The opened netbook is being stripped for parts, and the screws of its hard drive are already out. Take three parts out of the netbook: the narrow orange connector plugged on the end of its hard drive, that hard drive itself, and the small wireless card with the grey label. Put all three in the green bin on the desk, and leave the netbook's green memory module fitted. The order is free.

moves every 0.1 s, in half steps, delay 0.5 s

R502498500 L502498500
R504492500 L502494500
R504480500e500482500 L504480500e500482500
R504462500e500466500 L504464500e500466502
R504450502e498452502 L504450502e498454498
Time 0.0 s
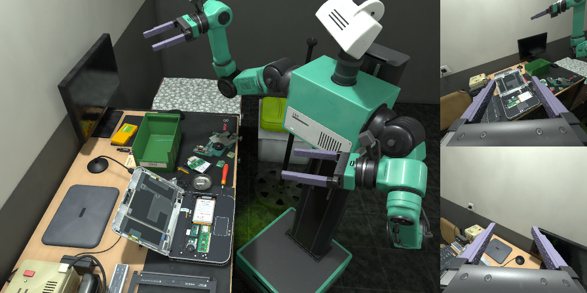C543 R447607479411519458457497590080e513665516 L540634380414527543546507588080e623682364

R504448502e496450504 L504448502e497452492
R502454500e498456502 L502454500e498456496
R502458500e500460500 L502458500e500460500
R502462500e502464498 L502462500e502462504
R504472500e506476495 L504474500e507470515
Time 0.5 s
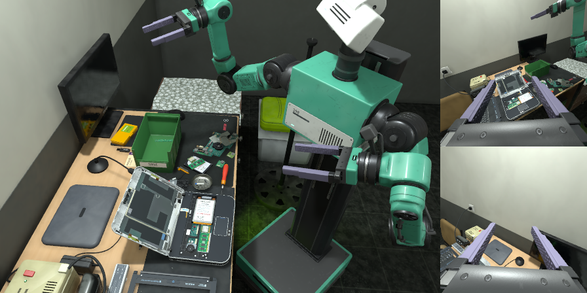C543 R447601478411519458457497590080e513660516 L540629380414527543546507588080e622678363

hold
hold
L502498500
hold
hold
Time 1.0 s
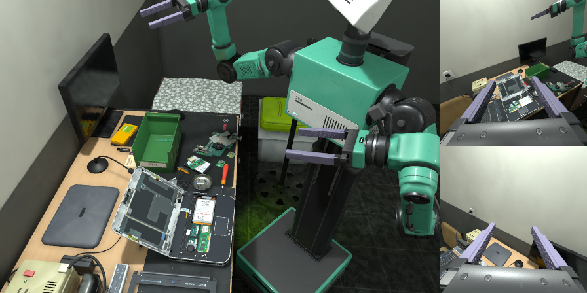C543 R446589479411519458457497590080e513647516 L540617380414527543546507588080e622665363

R502500500
R498518498504498498500
R489554491513494491500
R479600484523490484500
R476646478532484479500
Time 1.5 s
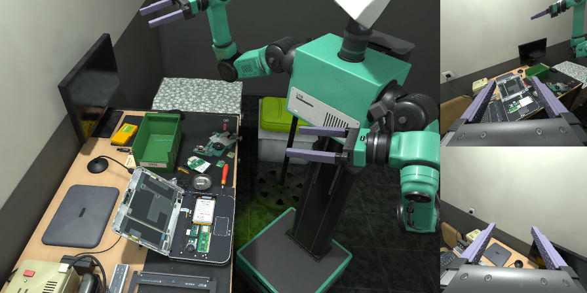C543 R446589478411519458457497590080e513647516 L540617380414527543546507588080e623664364

R486690475538476473500
R508726475543470468500
R542748478545464466500e599552491
R578756483541456465500e614544486
R614750486535452465500e624530485
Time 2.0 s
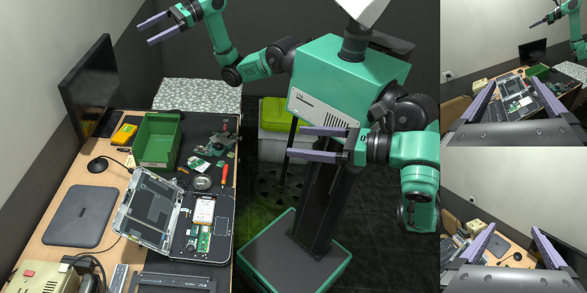C543 R443605476416531456451490587080e516651515 L540617380414527543546507588080e623664364

R644732488529452466500e628514485
R661700492521452470500e624498483
R667664493512456473500e612486482
R659628494508462477500e596478480
R639592494504470480500e578476481
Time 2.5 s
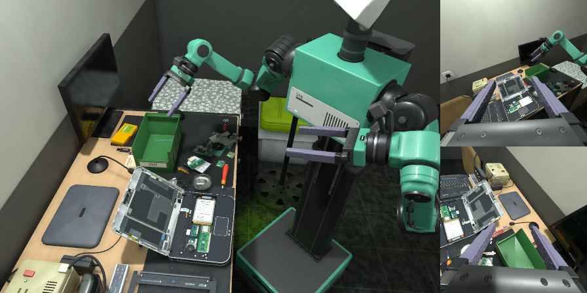C543 R452669470446569453422480559080e540666512 L540617380414527543546507588080e623664364

R609562493501476486500e558478483
R571536496501484492500e535484489
R534516499501492494500e514492495
hold
hold
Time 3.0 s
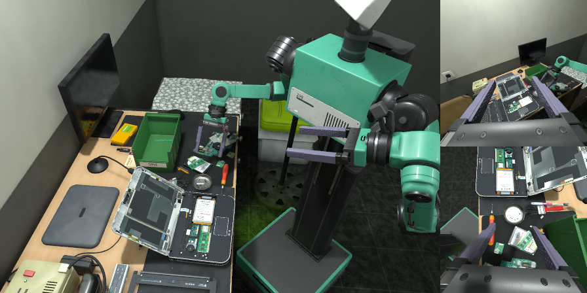C543 R494715467484585450403494523080e573665506 L540617380414527543546507588080e622664363

hold
hold
hold
hold
R502498502
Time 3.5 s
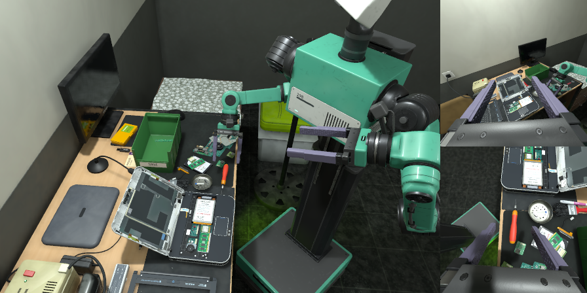C543 R507722466494586449401500513080e582661503 L540617380414527543546507588080e623664364

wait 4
L494500501502502502500
L482500500504506504500
L468500501506510505500e490498495
L454504502509514507500e491496493
L440512501511514509500e486500495
L426526502513514509500e482502496
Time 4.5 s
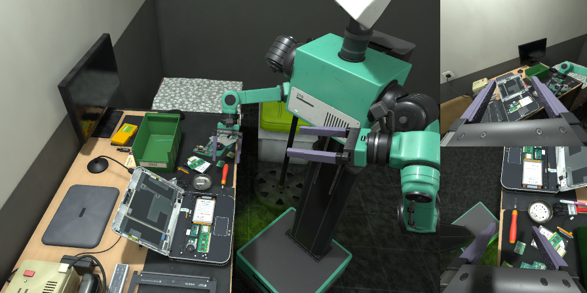C543 R507722467494586449401500513080e582661504 L540617380414527543546507588080e623664364

L411544502513510507500e478500498
L401568505512508503500e478500498
L397594511508504499500e476498498
L396622517501500494500e478498498
L406650520495496490500e480498500
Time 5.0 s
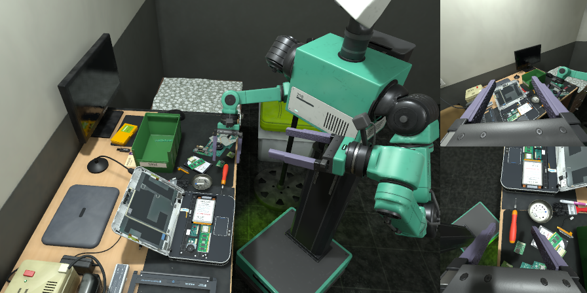C543 R507722467494586449401500513080e582661504 L530618380418519553555504584080e619664363

L422676521487492487500e482498500
L442692519479492484500e484498499
L465696513474492480500e484498497
L488692505470494479500e486496497
L506678499466496481500e488496497
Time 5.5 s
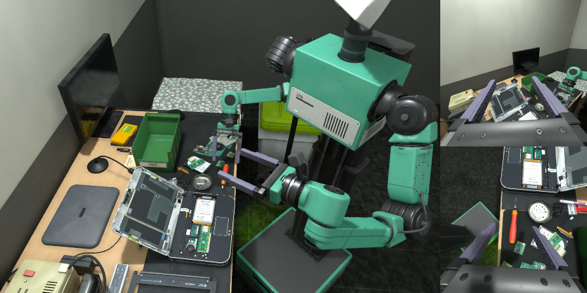C543 R507722467494586449401500513080e582661504 L501643383422515560561497579080e611664362

L519656490465498483500e490496497
L525626486469500485500e492496495
L525594484475500488500e494496495
L519560488485500491500e496496496
L510526495492500495500
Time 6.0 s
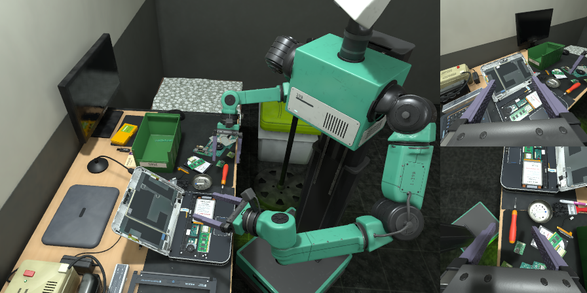C543 R507722467494586449401500513080e582661504 L490689386423536552557503582080e608663362

L504506498
hold
L502498502
hold
R502506500500500502484 L502504502500500500471
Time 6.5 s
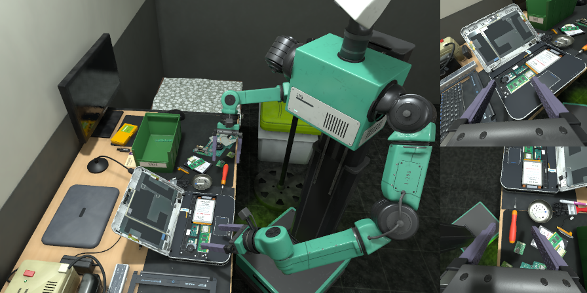C543 R507722467494586449401500513080e582661504 L494720383428556541558516580080e606663362

R502522500 L502514502
R504536500500500500467 L504520502500500500460
R504542500 L504522500500500500460
R502540500500500500495 L502520502500500500460
R502532500 L502522502500500500462
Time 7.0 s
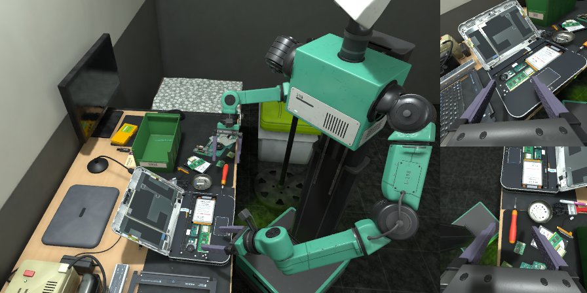C543 R507722467494586449401500513080e582661503 L495721383429557540558517580080e606663362

R502524502 L502520502
R502520502 L502514502
R502514500 L502510500
L502510500
L502510500
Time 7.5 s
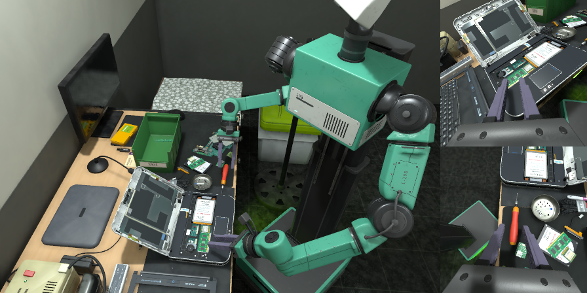C543 R507731466493586449401500513040e581663502 L495726383429557540558517579008e605665364

L502510500
L502508500
hold
hold
hold
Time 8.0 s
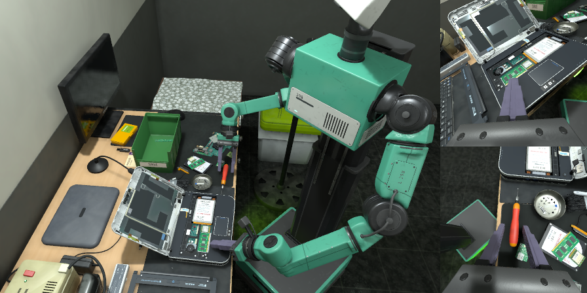C543 R507736466493586449401500513040e580663502 L495731383429557541558517579000e603667368

hold
R500506500500500500497 L500520500
R500512500500500500492 L500530500
R498514500e499506490 L500532500
R494510499 L500534500
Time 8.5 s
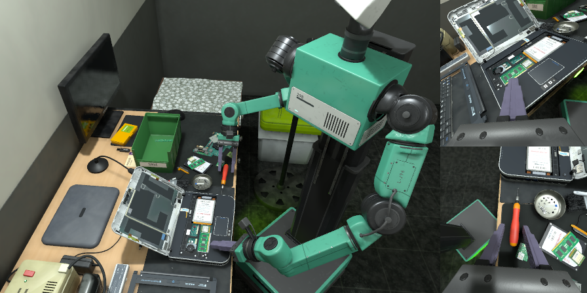C543 R508736467493586449401500513040e580663502 L495731383428557541558517580000e603667368

R494506497
hold
R498500496500500500490
hold
hold
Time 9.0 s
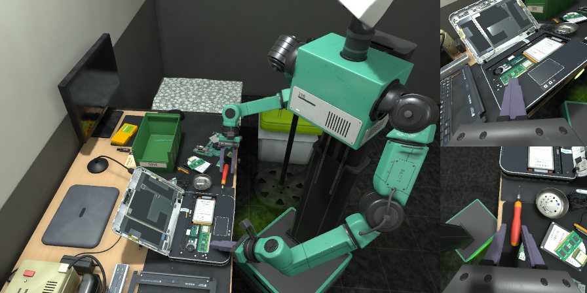C543 R508738467493586449401499513032e580664501 L495731383427555542558517580000e601668370

R496500498500500498478
hold
hold
hold
hold
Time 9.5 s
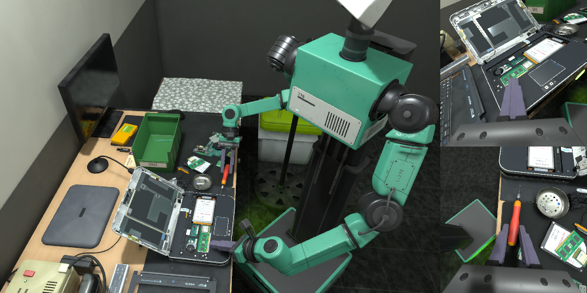C543 R508738467493586449401499513022e580664500 L494731383427554542558517580000e601668370

hold
R496498498
R496484498
R496468498
R496450496
R496442496
R496450498
R496464496
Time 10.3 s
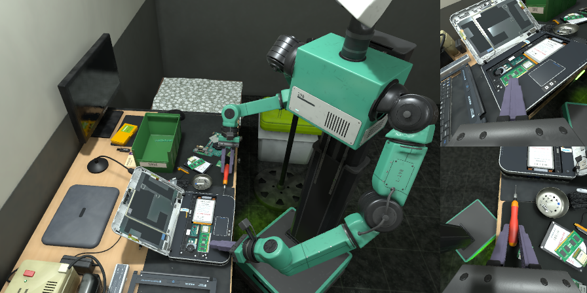C543 R508737467493586449401500513020e580664501 L494731383427554542558517580000e601668370

R496480496e504498496
Re503502494
hold
hold
hold
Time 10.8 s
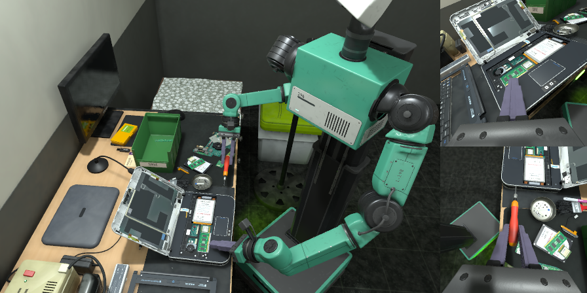C543 R508725467493586449401500513019e582661504 L494731383427554542558517580000e601668370

hold
R494502495
R493504493
R493504493
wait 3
R496500498502502500500
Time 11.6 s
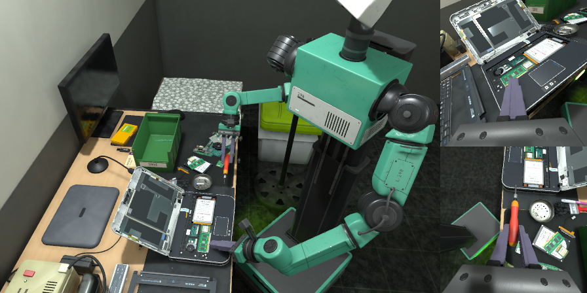C543 R508723467493585449401500513019e582661503 L494731383427554542558517580000e601668370

R494500495502504498500
R493498491504508496500
R491498489506512497500e502496504
R489496487508518497500e501494508
R489494485508522495500e499496510
R487494483509524493500e495498510
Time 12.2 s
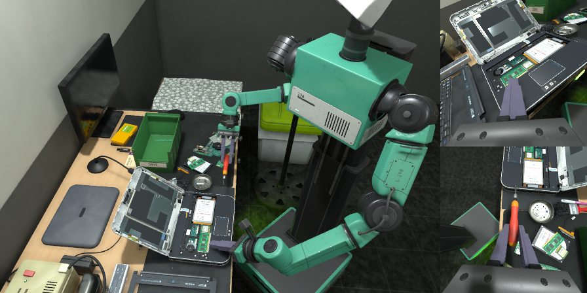C543 R507723466493586449401500514019e582661503 L494731383427554542558517580000e601668370

R488494481511528491500e489500513
R488492481513530489500e481502516
R490492481513532487500e472504520
R490490479513536485500e462508521
R492490477512538483500e452510522
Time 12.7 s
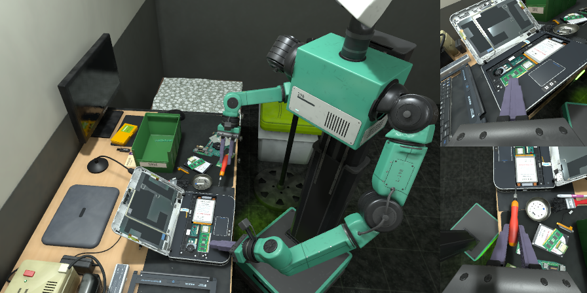C543 R506722464489589456404502529019e582661505 L494731383427554542558517580000e601668370

R492490477512542479500e440514521
R494490475512544477500e426516518
R496488474512548475500e416514515
R498488474511552471500e411512510
R498486472507556466500e409508504
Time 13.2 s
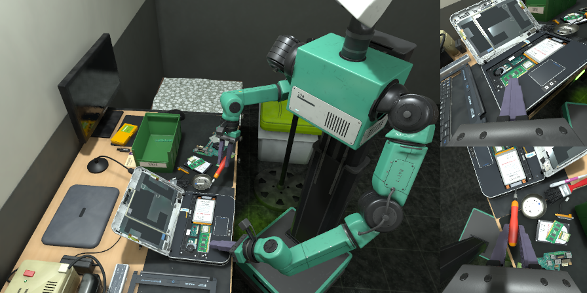C543 R504720460488594469416507554019e576662509 L494731383427554542558517580000e601668370

R501484468503560464500e416502501
R503484464501564462500e428496498
R505482462496570459500e446494497
R508478457490576455500e470496499
R511474449482582454500e498498504
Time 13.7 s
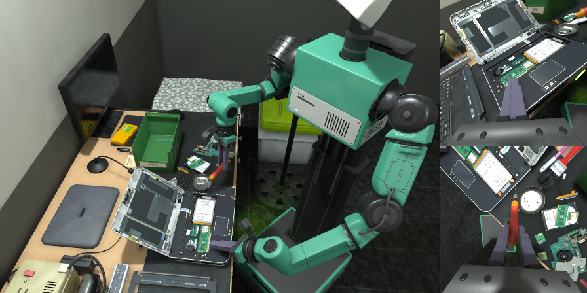C543 R504717454499599483448514584019e556665513 L494731383427554542558517580000e601668370

R509472443472588455500e531498509
R509470441465588459500e561498513
R509472447465576467500e573496512
R506476458470558477500e569492510
R503482466477542486500e559488509
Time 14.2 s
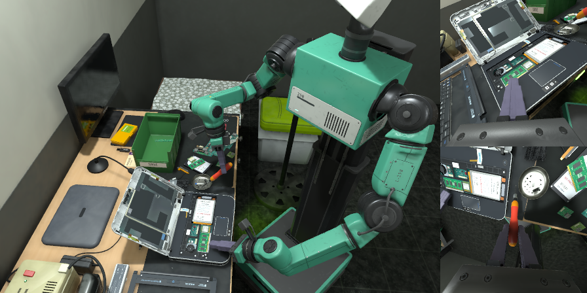C543 R506711444524593471521524595019e540665513 L494731383427554542558517580000e601668370

R502488474483530492500e546488506
R502492480488522495500e534490505
R499494488492514497500
hold
R496502496
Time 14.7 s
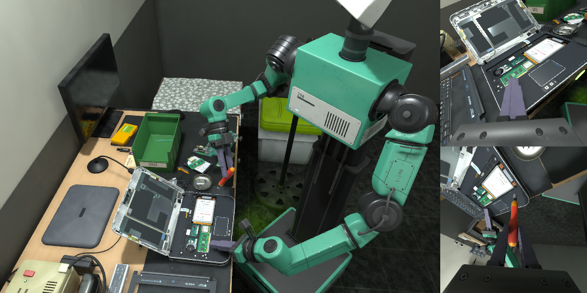C543 R509704431517571432581530551019e556663516 L494731383427554542558517580000e601668370

hold
hold
hold
R494508497
R490514497
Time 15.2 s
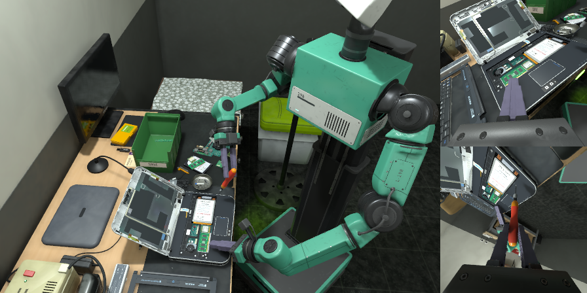C543 R510701428508565424588531536019e561662516 L494731383427554542558517580000e601668370

R488516497
R488514497
hold
R494504497
hold
hold
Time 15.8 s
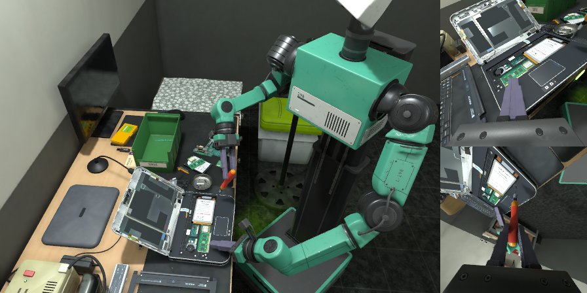C543 R509703428508565424588531536019e561662516 L494731383427554542558517580000e601668370

hold
R494508497500500496500
R492514499501500492500
R492516499
R492516497
R492514497
R492512495
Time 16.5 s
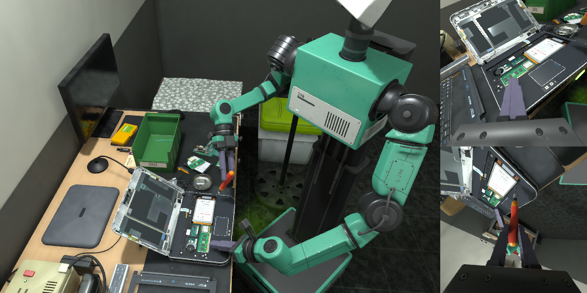C543 R508705428509565424588531536019e560663515 L494731383427554542558517580000e601668370

R492512495
R492512497
R494508497
hold
hold
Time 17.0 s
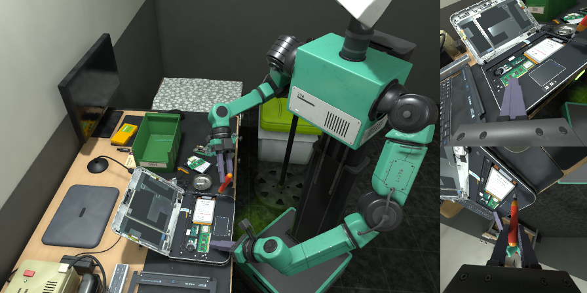C543 R507708428511564424589528536019e559664515 L494731383427554542558517580000e601668370

R500504496502500504500
R504506496501500508500
R508508495503500514500
R512508495503500516500
R517510493503498516500
R517510493503496512500
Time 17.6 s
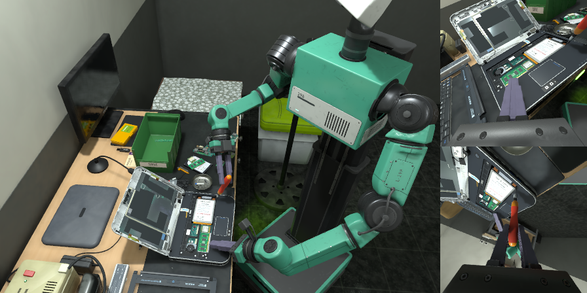C543 R506710428510565424589528536019e559664514 L494731383427554542558517580000e601668370

R515510493503496508500
hold
hold
hold
hold
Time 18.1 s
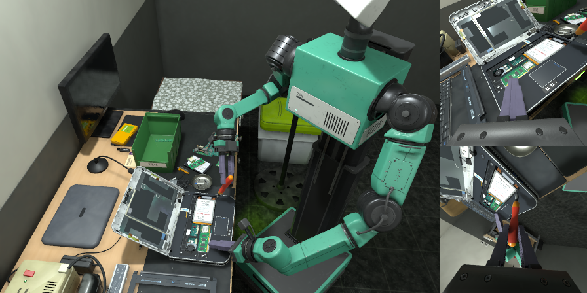C543 R508710428501566425585539535020e565662515 L494731384427554542558517580000e601668370

R513512493504496504500
R515514493505496510500
R517514493505496510500
R515516493503498508500
R513516493503498506500
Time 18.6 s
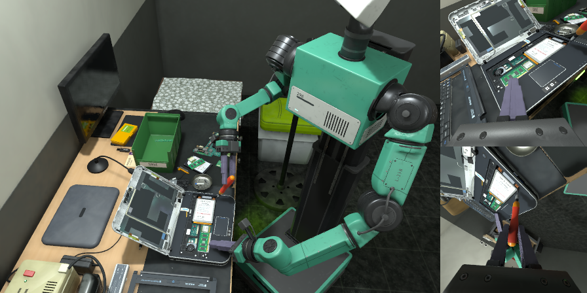C543 R508711428500566425585540535020e565662515 L494731384427554542558517580000e601668370

R511516493504496502500
hold
hold
hold
hold
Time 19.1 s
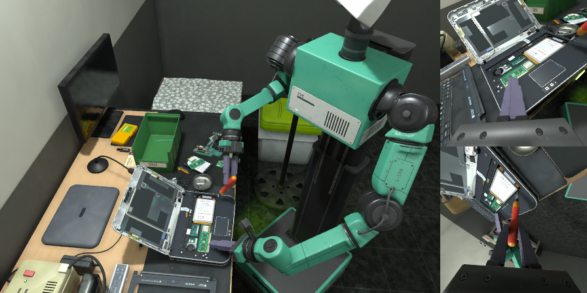C543 R510711428495566425582546535020e569660515 L494731384427554542558517580000e601668370

R508514495504498504500
R507512495503498510500
R510514495505498514500
R512516495504498518500
R514520499504494520500
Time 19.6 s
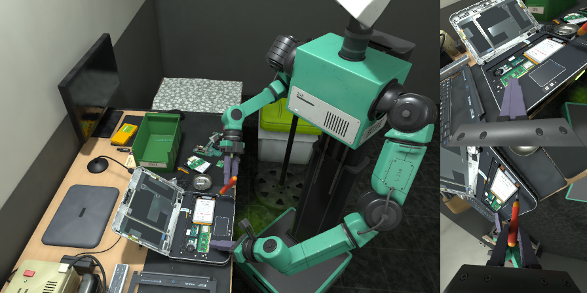C543 R510711428495567426581546536020e569660515 L494731384427554542558517580000e601668370

R512518503504490520500 L508532497
R511520509502484522500 L504524496
R513522513502480524500 L502514498
R515522517502476526500 L502506498
R514522519502476526500 L500496500
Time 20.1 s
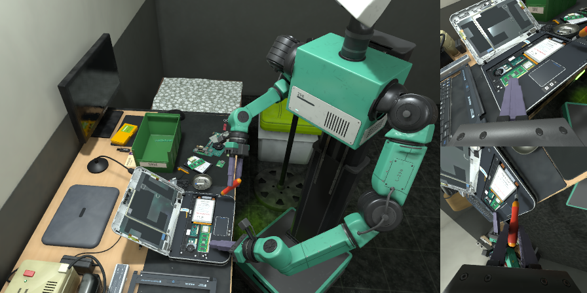C543 R514713427487567427574556538019e575657515 L494731384427554542558517580000e601668370

R512520523500474526500 L497490510496500498500
R512520525496472526500 L492484519
R510520527496472526500 L489490531
R508520527494474526500 L485496537
R504520524494476526500 L482502541
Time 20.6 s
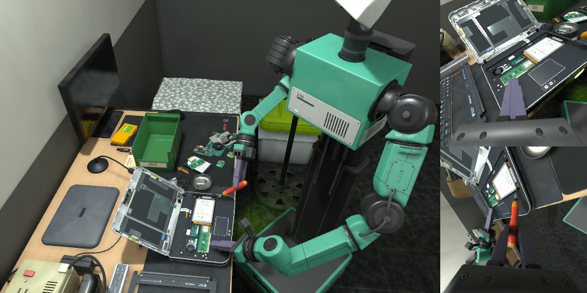C543 R517718430484564425553570548019e577652518 L495731383428556541558516580000e602667369

R502518520494480524500 L483502539
R503506514496486518500 L484502541
R503494506497492510500 L485502539
R504492502498496504500 L484502541
L487502537
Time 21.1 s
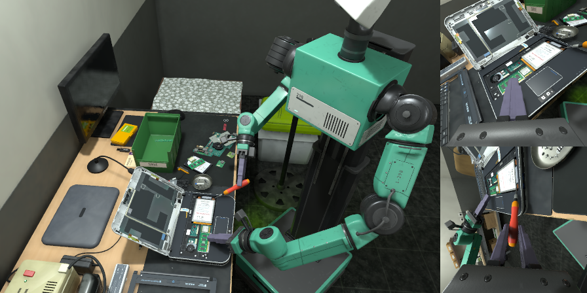C543 R519723437488558419522581555019e578651518 L492729389429558540558517579000e601666368

L492506527
L497510514
L500512504
R502500500 L502510504
hold
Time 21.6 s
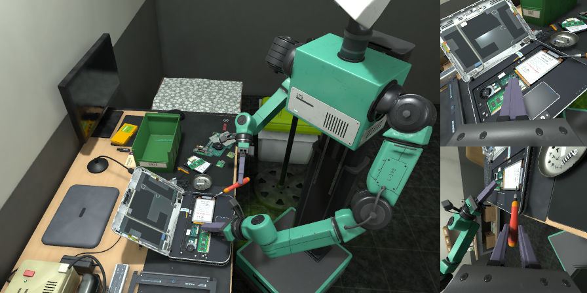C543 R520724440490553416505585553019e579652517 L487730400429558540558517580000e596667372

L502502500
hold
hold
hold
hold
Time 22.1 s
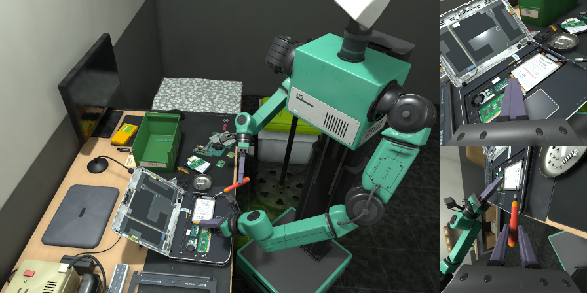C543 R520724440490553416505585553019e579652517 L485732404429558540558517579000e594668375

hold
R506498503
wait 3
R500492496502502496500 L502486498
R499486492503508488500 L505474492
R499478488506512480500e493490513 L512476475
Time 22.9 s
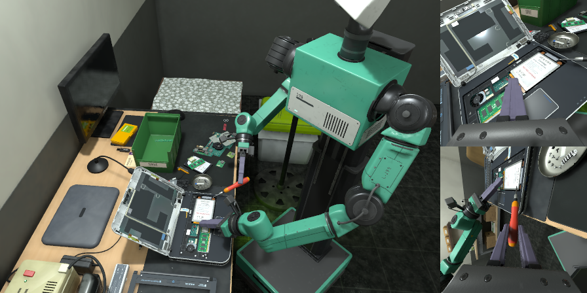C543 R520724440490553416505585553019e580652517 L486732404429557540558517579000e594668376

R497474484506514474500 L520484458
R496470482507516470500 L525490448
R496468482507518468500 L525496446
R496468482509520469500 L525498444
R496468482507520468500 L525498448
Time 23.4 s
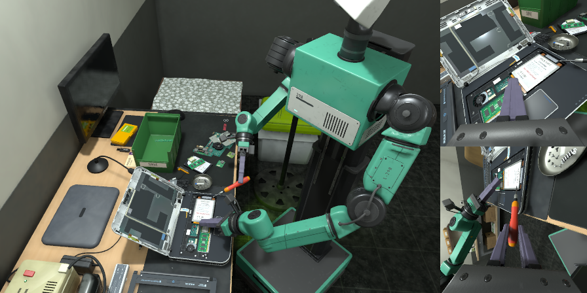C543 R520723439490554417510584554019e579651518 L486730403429558540558517580000e595667373

R495472484505516468500 L522506460
R493476485505514470500 L514512475
R489482491502514474500 L507514489
R486486495500512478500 L502512496
R486488495500510478500 L502512500
